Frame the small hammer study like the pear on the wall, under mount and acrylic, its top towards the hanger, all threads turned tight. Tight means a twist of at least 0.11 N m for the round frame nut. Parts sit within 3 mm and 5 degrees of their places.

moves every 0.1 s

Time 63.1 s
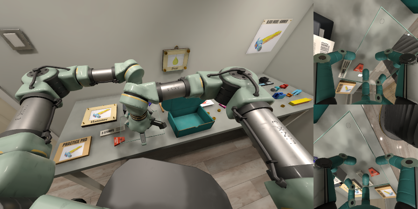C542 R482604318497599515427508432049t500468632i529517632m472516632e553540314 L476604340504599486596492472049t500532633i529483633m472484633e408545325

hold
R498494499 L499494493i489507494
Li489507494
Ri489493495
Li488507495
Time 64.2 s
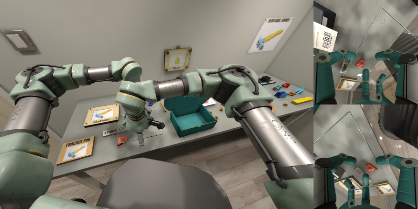C542 R478601314496599515428507431049t500468632i529517633m472516632e549537312 L472600337503599486596493472049t500532633i529484633m472484633e404543322

B488548500
B485556500
Ri487492494 B484561500
B483565499
B483565499
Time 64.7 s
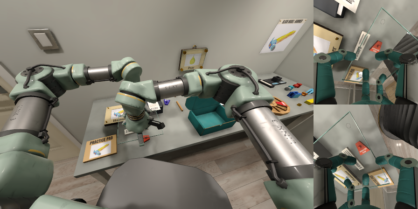C542 R486598316497599515428508431048t500468632i528517633m472516632e557534314 L480598339504599486596492472049t500532633i528483632m472484633e412540324

Li487508494 B484565499
B485561500
B486555500
B487547499
Ri486492493 B490538499
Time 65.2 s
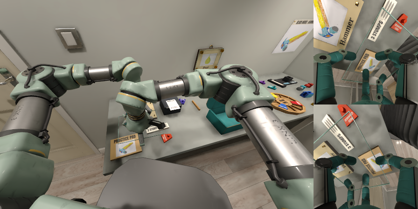C542 R479602316497599515427508432048t500468632i529516633m472516632e554538313 L474601340504599486595492471048t500532633i528484632m472484633e408543326

Li486507494 B493528500
B496516500
hold
Li487508494
hold
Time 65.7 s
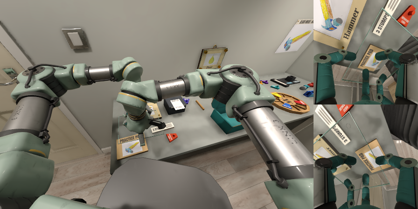C542 R484603315497599515428508432048t500468632i528517633m472516632e555539312 L478602338504599486596492472048t500532633i528484633m472484633e410545323

hold
Ri486491492
hold
hold
Li486508494
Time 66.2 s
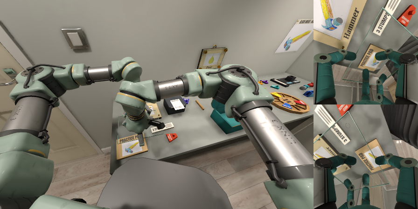C542 R482603315497599515428508431048t500468632i528516632m472516632e554539313 L477603338504599486596492472048t500532633i528484633m472484633e409545323

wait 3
Li486508493
hold
hold
R500499507i485492492 L501501499
R500500512 L501502503
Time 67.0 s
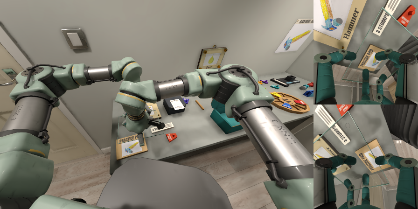C542 R482603315497599515428508431048t500468632i528516632m472516632e554539313 L477603338504599486596492472048t500532633i528484633m472484633e409545323

R500502519i485492493 L501504510
R500504525 L501506517
R500507533 L501508524499500500500i486508492
R501509539 L501511530
R501511544i486492493 L501512535
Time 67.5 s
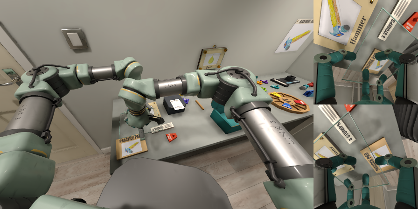C542 R482605323497599514428508432048t500468632i528516632m472516632e554541313 L477605346504599486596492472048t500532633i528484633m472484633e411545324

R501511548 L501514538499499500500
R500512550501499501500 L501514540
R500512551 L501514541
R501512551 L501514542
R501512551 L501514541
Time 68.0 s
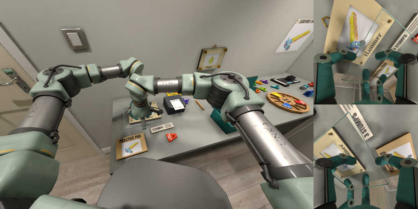C542 R482610339496599513428507431048t500468632i528516632m472516632e552545313 L476611363504599485596492473048t500532633i528484633m472484633e419547327

R501512549 L501514539
R501512546 L501514536
R501511541 L502513531
R501509535 L502511525
R502507527 L503508518500500500500
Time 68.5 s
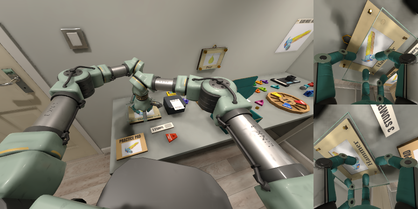C542 R480615355496599513429506430048t500468632i528516632m472516632e544549314 L474616378504599485596492474048t500532633i528484633m472484633e429550331

R501504521 L503506511
R502502514 L503503505
Ri487491493
hold
R501498504502500500500
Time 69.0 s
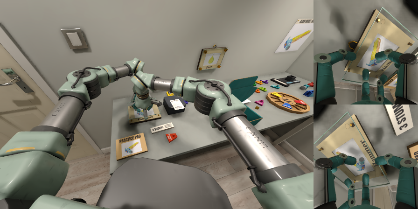C542 R480617359496599514429507430048t500468632i528516632m472516632e542551314 L474617383504599486596492474048t500532633i528484633m472484633e433551331

R501497504 Li485508492
Ri486492493
hold
R502498503 L503500494
Ri486492493
R502500503 L503502494
R502501504 L503503494
R502503504 L503504494
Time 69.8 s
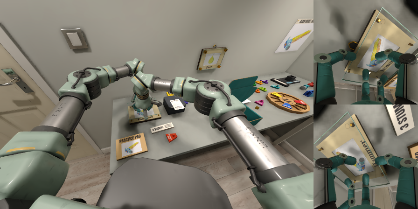C542 R480617359496599514429507430048t500468632i528516632m472516632e542551314 L474618383504599486596493474048t500532633i528484633m472484633e433551332

R501503504 L503505494i485509492
R501504503 L503505494
R501505503 L503506494
R502505503i486492493 L503507494
R502506503 L504507494
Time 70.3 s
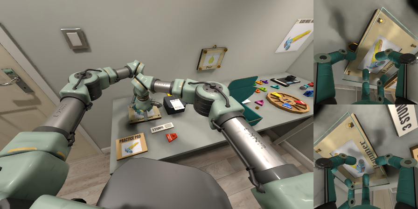C542 R480620360496599514429507430048t500468632i528516632m472516632e542553314 L474620383504599486596493474048t500532633i528484633m472484633e433553332

R502505504 L503507494
R501505504 L503507494
R501505504 L503506494
R501505503 L503506494
R501504503 L503505494i484508492
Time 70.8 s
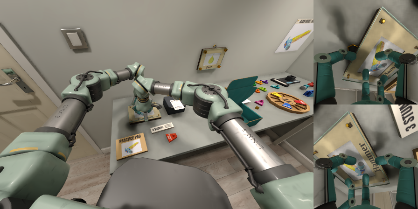C542 R480623360496599514429507430048t500468632i528516633m472516632e541555314 L474623383504599486596493474048t500532633i528484633m472484633e434554332

R501503503 L503505494
R501502503
L503502494
L503501494
hold
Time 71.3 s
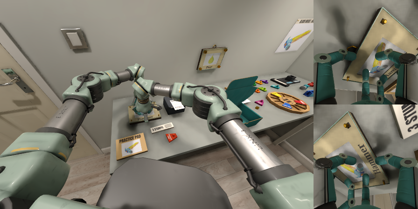C542 R480625360496599514429507430048t500468632i528516633m472516632e541556314 L474625383504599486596493474048t500532633i528484633m472484633e434555332

hold
hold
R500497503i486493493 L502499493
R499497502 L500498492
R497497501 L498498491
R496497500 L497498491
